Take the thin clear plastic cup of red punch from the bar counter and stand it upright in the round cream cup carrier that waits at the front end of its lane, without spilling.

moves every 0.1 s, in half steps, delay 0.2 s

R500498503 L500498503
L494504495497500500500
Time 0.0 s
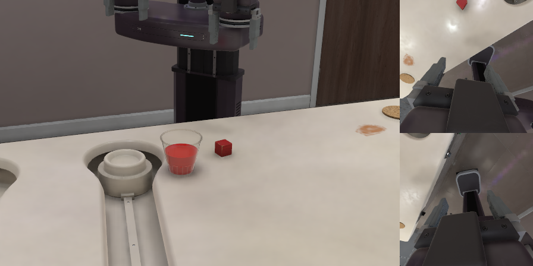C524 R454583634500600500410500544094e448492694 L522592599500600501410499544094e528493654

L487512482492498500500
L476524464485496502500
L465538443476496505500
L458544431471494508500
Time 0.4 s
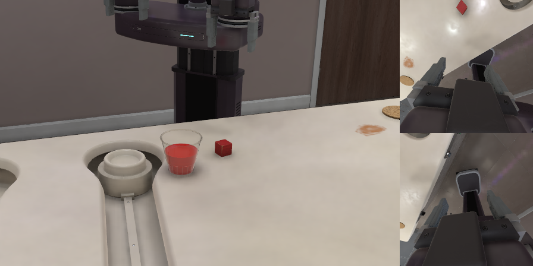C524 R454583634500600500410500545094e448492694 L520594596500600497410501543094e527494652

L453544430469494510500
L453542430468494511500
L455540431467494513500
L458536437465492514500
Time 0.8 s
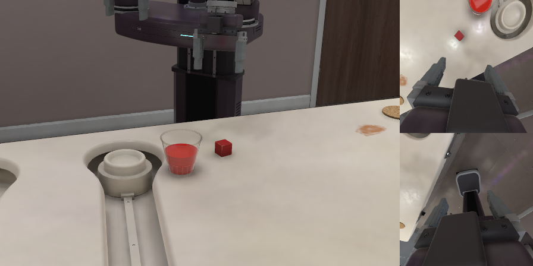C524 R454583634500600500410500544094e448492694 L511605580495597477408505539094e524499643

L461532442465494514500
L463528446465494514500
L465526449467494515500
L469524455468496517500
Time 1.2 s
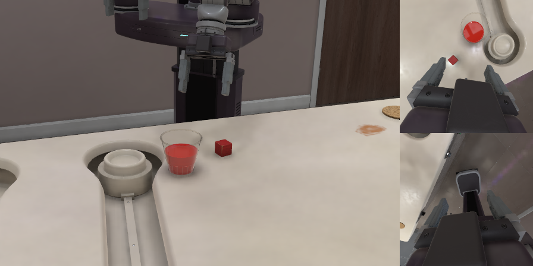C524 R454583634500600500410500545094e448492694 L503613566489588454406505533094e520506634

L474522460467496515500
L480516468468496514500
L486512476474496514500
L492506485482498511500
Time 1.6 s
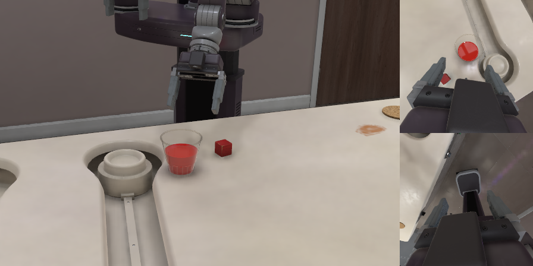C524 R454583634500600500410500545094e448492694 L497619555482573434404502528094e517515627

L498502496
L500498503497500500500
L500498503
hold
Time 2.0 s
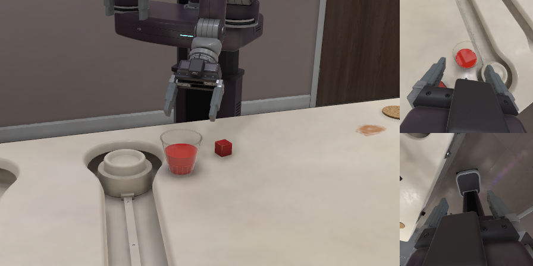C524 R454583634500600500410500545094e448492694 L496621552480565427404500527094e516521623

L497504494
L491512483
L486524471
L484532458
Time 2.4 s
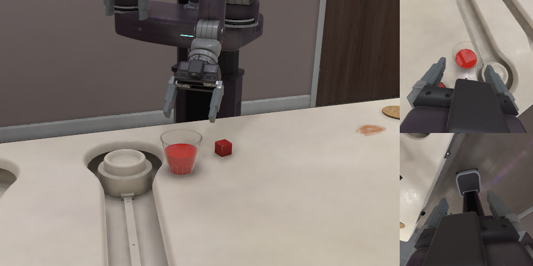C524 R454583634500600500410500545094e448492694 L495622551480565426404500526094e515521622

L486532457
L487528464
L491518475
L494510486
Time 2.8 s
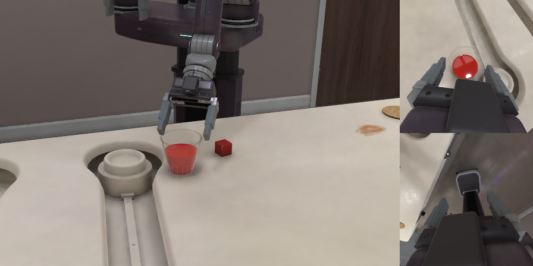C524 R454583634500600500410500545094e448492694 L492629542480565427404500527094e513530616

L497504494
L499500499
hold
L500496503500500500497
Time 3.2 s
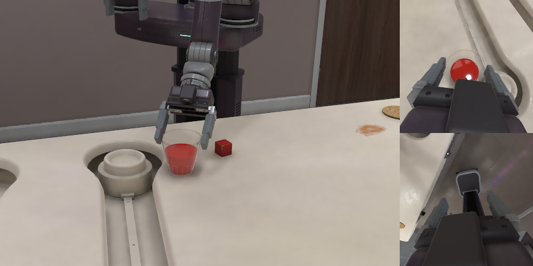C524 R454583634500600500410500545094e448492695 L491632538480565426404500527094e513534614

hold
L500498503500500500497
hold
L499498501499500499497
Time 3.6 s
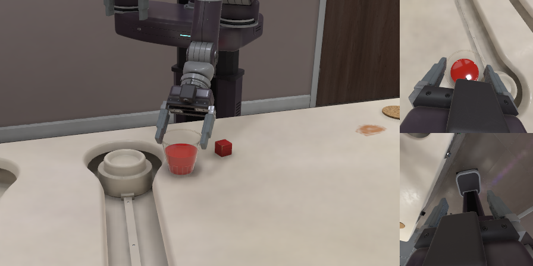C524 R454583634500600500410500545094e448492694 L491632538480565427404500527089e513534614

hold
hold
L500498503
hold
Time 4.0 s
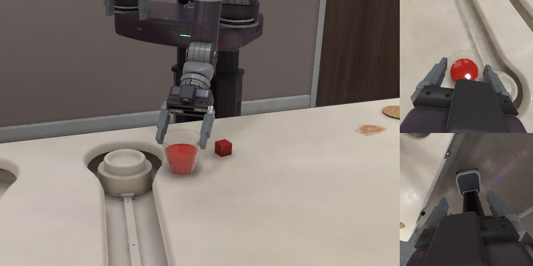C524 R454583634500600500410500545094e448492694 L491632538480564426404500526087e512534613

hold
L500498503500500500497
L500498503500500500508
L500496503
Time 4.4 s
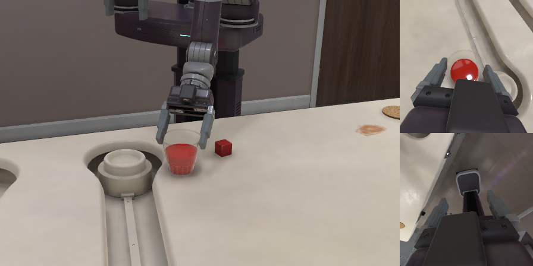C524 R454583634500600500410500545094e448492694 L491632538480564426404500527087e512534613

L500492503
L499484501
L499476501
L496462504499502501500
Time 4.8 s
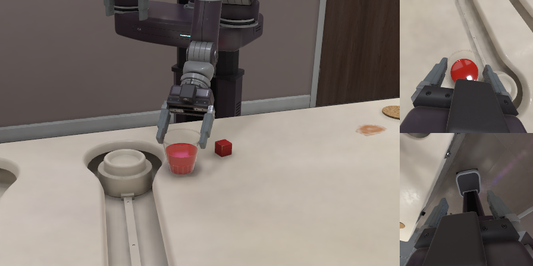C524 R454583634500600500410500545094e448492694 L491631538480565426404500527086e513534614

L492446506
L472444515500506500500
L443452526500512500500
L421468538500518500500
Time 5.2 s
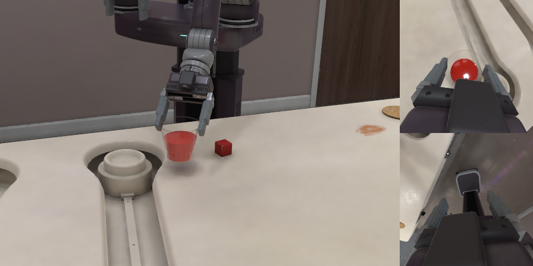C524 R454583634500600500410500545094e448492694 L490622539478564426404500528086e513528617

L407484545500520500500
L406502546500520500500
L410516545500522500500
L426528538500518500500
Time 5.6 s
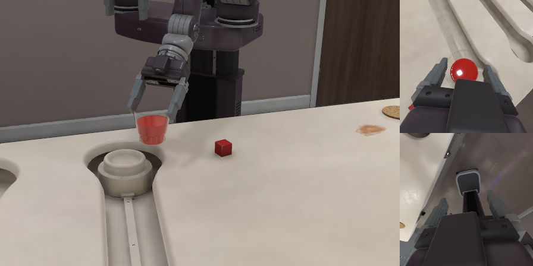C524 R454583634500600500410500545094e448492694 L472617547470565430408500540086e507523622

L450538527499512501500
L471536517499508501500
L489528509
L499516504
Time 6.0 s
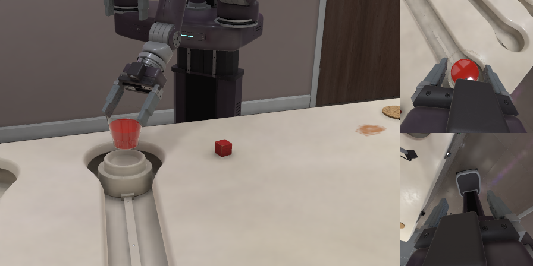C524 R454583634500600500410500545094e448492694 L458624553462564434413500550086e499527623

hold
hold
hold
hold
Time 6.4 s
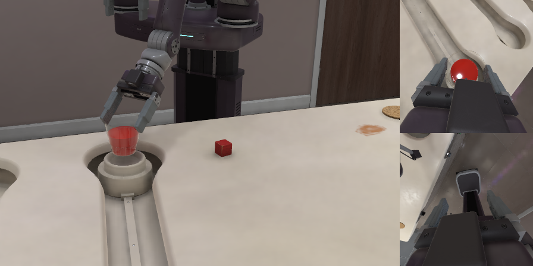C524 R454583634500600500410500545094e448492695 L457628554461564434414500551086e498531622

hold
L500496503
hold
hold
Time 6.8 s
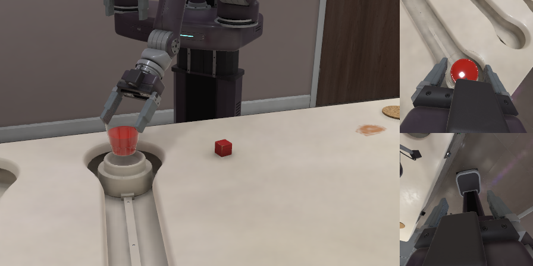C524 R454583634500600500410500545094e448492694 L457628554461564434414500551086e498531622

hold
L500504503
L502512504
L502520504
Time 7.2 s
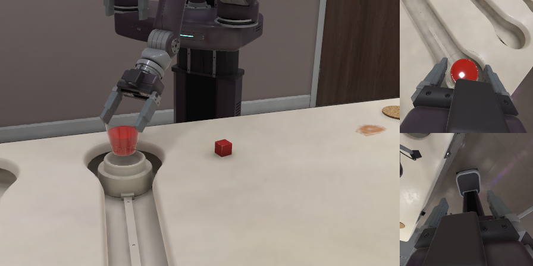C524 R454583634500600500410500545094e448492694 L457628554461564434414500551086e498530622

L500522503
L500518503
L500514503
L501508501
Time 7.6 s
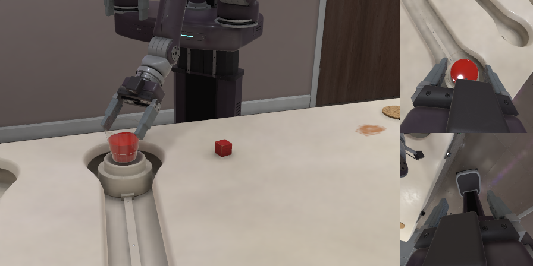C524 R454583634500600500410500545094e448492694 L457632554461564434414500551086e497534620

L502504504
hold
L500498503
hold
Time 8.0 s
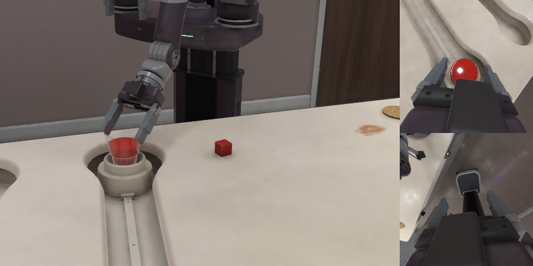C524 R454583634500600500410500545094e448492695 L457635554461564434414500551086e497536620

hold
L501500501500500500510
hold
L500498503
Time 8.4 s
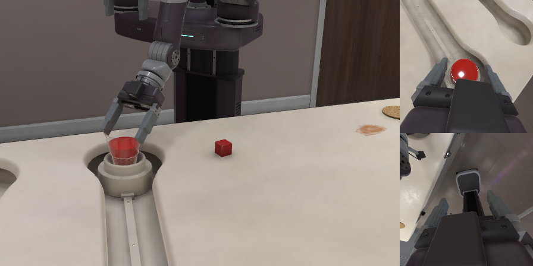C524 R454583634500600500410500545094e448492694 L457635554461564434414500551090e496536620

hold
Re497500500 L500494506e497494494
L506490511
L512480519
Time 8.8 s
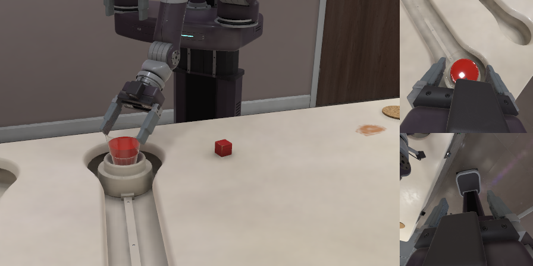C524 R454583634500600500410500545094e448492694 L457635554461564434414500551094e496536620

L517466529
L523454540
L529442548
L529434551
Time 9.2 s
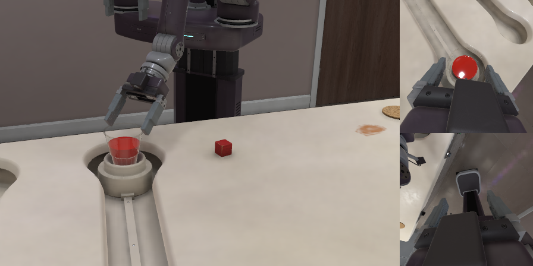C524 R454583634500600500410500545094e448492694 L460629559461564434414500551094e498531621

L527432550
L523440540
L517456526
L509474514
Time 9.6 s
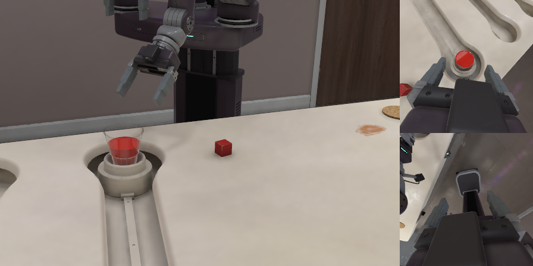C524 R454583634500600500410500545094e448492694 L467615570461564434414500551094e503517631

R499500501
hold
L500498503
hold
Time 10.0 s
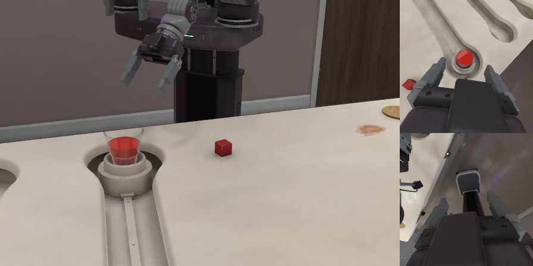C524 R453583634500600500410500545094e448492694 L468611572461564434414500551094e506511636

hold
hold
hold
hold
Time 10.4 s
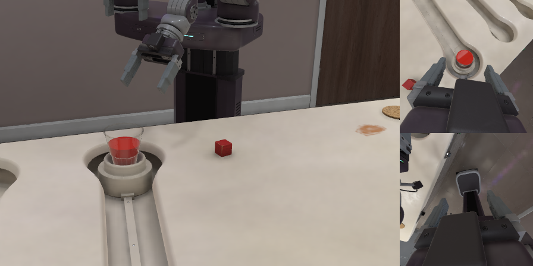C524 R454583634500600500410500545094e448492694 L468611572461564434414500551094e506511636

hold
hold
hold
hold
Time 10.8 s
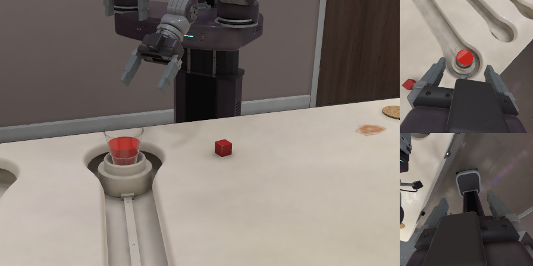C524 R453583634500600500410500545094e448492694 L468611572461564434414500551094e506511636

hold
hold
hold
hold
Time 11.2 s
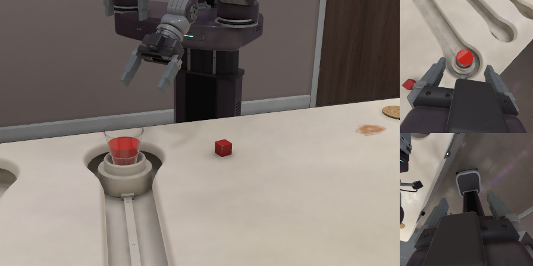C524 R453583634500600500410500545094e448492694 L468611572461564434414500551094e506511636

done
